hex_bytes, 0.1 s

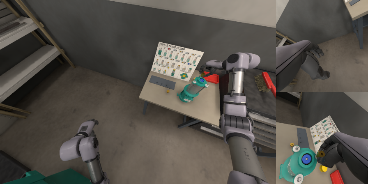R 477 521 441, 0 100 -1, -44 1 90, 16, tips 15 31 124, 22 63 125, 5 62 125, -11 40 59, -27 38 55. L -286 659 82, -5 100 -2, 12 -1 -99, 60, tips 15 -10 125, 24 -84 126, 5 -84 125, -14 -85 122, -36 -84 109. Base. Camera 1574, 0 87 49, 100 0 0

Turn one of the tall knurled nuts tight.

80280D8008017F8A8FFC67FE80E7F48008008008007F57F480080080080080C7EE80080080080080080060A800800800800800800800800800800800800800800800800800800
